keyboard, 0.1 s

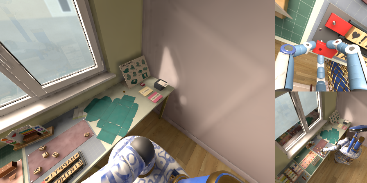R -530 728 -54, 1 100 0, 74 0 68, 29, tips 0 -21 145, 19 11 145, -22 12 146. Base. Head -46 44. Camera 1536, 0 69 72, 100 0 0

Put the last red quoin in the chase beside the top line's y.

> x15 index 0 1 -1 middle 2 1 -1
